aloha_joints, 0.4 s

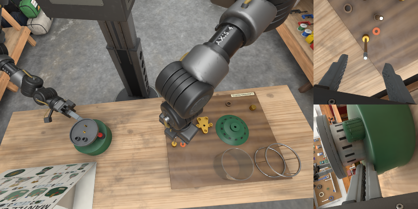R joints 39 35 -88 95 3 4 -46, 473 -19 85, 35 89 -30, -11 -28 -95, 3. L joints 99 54 -114 98 -73 3 102, 501 422 210, 0 0 -100, 53 85 0, 58. Torso joints 931. Base. Camera 651 413 735, -43 -13 -89, -17 98 -6
[1.725, 0.937, -1.985, 1.713, -1.272, 0.055, 1.776, 0.53, 0.679, 0.617, -1.544, 1.651, 0.057, 0.070, -0.802, 0.03, 0.931, 0.000, 0.000, 0.000]

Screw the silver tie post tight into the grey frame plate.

[1.699, 0.929, -1.989, 1.705, -1.254, 0.031, 1.776, 0.19, 0.680, 0.616, -1.545, 1.645, 0.052, 0.066, -0.799, 0.06, 0.931, 0.000, 0.000, 0.000]
